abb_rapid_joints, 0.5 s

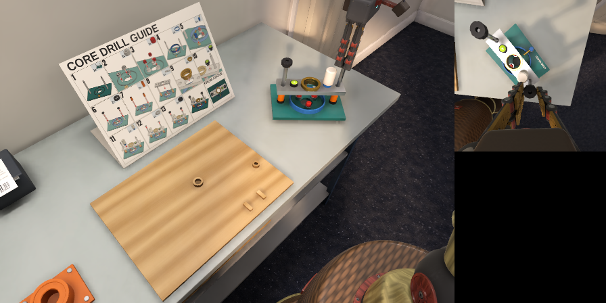R joints 45 18 23 77 0 62 -54, 482 -452 180, 0 0 -100, 15 -99 0, 30. Torso joints 131. Camera 170 294 700, 46 -42 -78, -69 -72 -1
MoveAbsJ [45.0,18.3,22.6,76.8,-0.2,61.8,-53.7], vmax, fine, tool0;
g_MoveTo 29.7;
Set_torso [131.1];

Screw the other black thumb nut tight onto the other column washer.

MoveAbsJ [45.1,18.2,22.8,77.0,0.1,61.4,11.0], vmax, fine, tool0;
g_MoveTo 20.8;
